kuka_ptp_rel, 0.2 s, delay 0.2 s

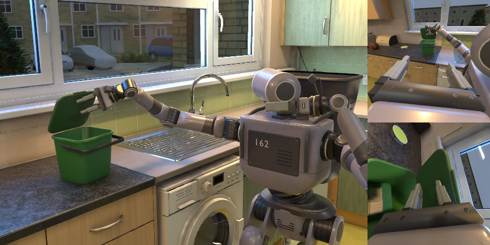R joints 105 70 -70 74 -141 69 -36, 552 -656 303, 71 -63 -33, 7 -40 91, 36. L joints 74 41 -15 132 -81 65 10, 303 83 344, 30 -95 -10, -94 -27 -20, 94. Torso joints 301. Camera 1486 739 586, -73 -65 -21, -66 75 -1

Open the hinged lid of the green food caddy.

R: PTP_REL {A1 2.37, A2 -1.84, A3 1.53, A4 -10.99, A5 3.37, A6 -2.50, A7 -8.77}
L: PTP_REL {A1 -0.07, A2 0.05, A3 0.09, A4 0.02, A5 0.06, A6 0.00, A7 -0.04}
